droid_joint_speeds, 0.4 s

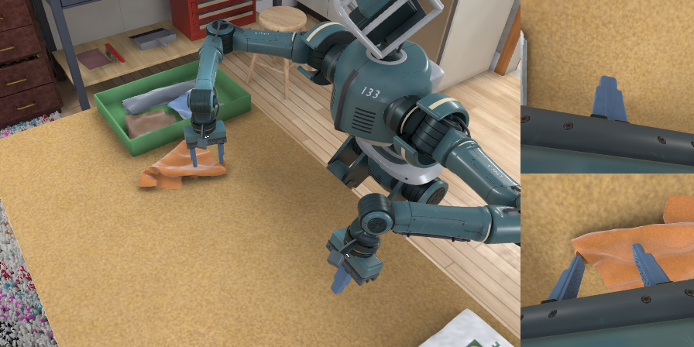R joints 93 45 -97 102 -88 86 -17, 459 -197 51, -1 0 -100, 96 -27 -1, 66. L joints 120 80 -114 116 -92 80 36, 428 372 119, 27 -1 -96, 0 -100 1, 0. Torso joints 279. Base. Camera 871 787 999, -37 -62 -69, -86 51 1

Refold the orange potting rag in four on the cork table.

[-0.09, -0.01, -0.05, 0.00, -0.11, -0.10, 0.04, 0.40, 0.00, 0.00, 0.00, 0.00, 0.00, 0.00, 0.00, 0.96, 0.000, 0.000, 0.000, 0.000]
